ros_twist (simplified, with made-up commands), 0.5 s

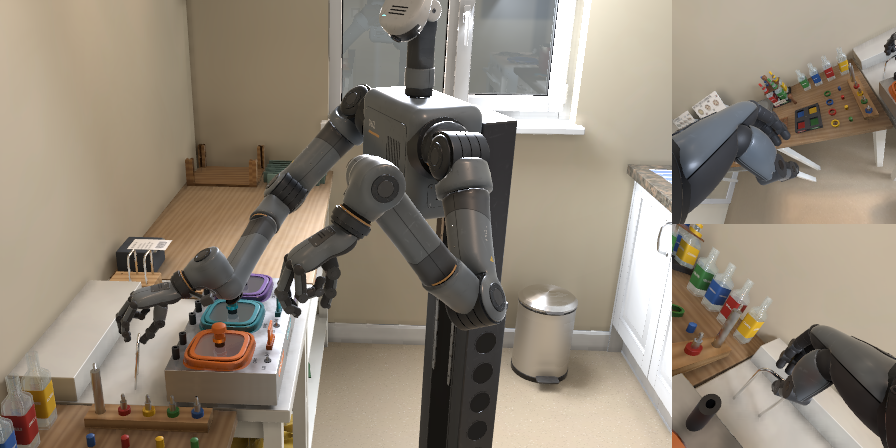R 699 -21 977, 39 -3 -92, 92 -7 39, 18, tips 16 29 123, 25 64 124, 6 64 124, -13 40 67. L 455 437 1240, 0 -1 -100, -100 -1 0, 36, tips 17 -20 124, 26 -73 124, 6 -73 124, -13 -40 67. Base. Camera 778 1390 1767, -33 -87 -36, -93 36 1

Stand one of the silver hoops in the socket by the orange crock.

right_twist: {linear: {x: 0.000, y: 0.000, z: 0.000}, angular: {x: 0.00, y: 0.00, z: 0.00}}
right_gripper: {position: 0.004}
right_thumb: {thumb_x: 0.000, thumb_y: 0.014, thumb_z: -0.001}
right_index: {index_x: -0.001, index_y: -0.013, index_z: 0.000}
right_middle: {middle_x: 0.000, middle_y: -0.016, middle_z: 0.000}
right_ring: {ring_x: 0.000, ring_y: 0.000, ring_z: 0.000}
left_twist: {linear: {x: 0.000, y: 0.000, z: 0.000}, angular: {x: 0.00, y: 0.00, z: 0.00}}
left_gripper: {position: 0.037}
left_thumb: {thumb_x: 0.000, thumb_y: 0.000, thumb_z: 0.000}
left_index: {index_x: 0.000, index_y: 0.000, index_z: 0.000}
left_middle: {middle_x: 0.000, middle_y: 0.000, middle_z: 0.000}
left_ring: {ring_x: 0.000, ring_y: 0.000, ring_z: 0.000}
cmd_vel: {linear: {x: 0.000, y: 0.000}, angular: {z: 0.000}}
